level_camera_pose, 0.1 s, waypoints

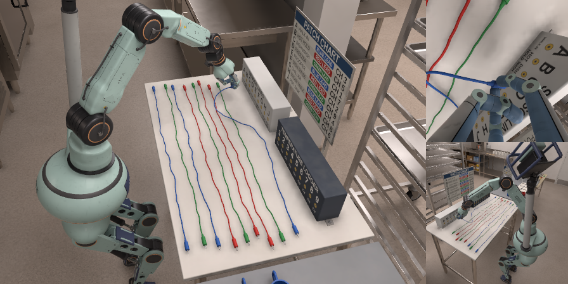R 91 953 1378, 41 90 15, 85 -44 30, 17, tips 0 28 100, 11 1 144, -10 2 143. Base. Camera 1037, 0 68 73, 100 0 0
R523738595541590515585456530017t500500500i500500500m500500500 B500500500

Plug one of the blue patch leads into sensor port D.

R526741594542590511586457525003i481498489m518499490 B499500500
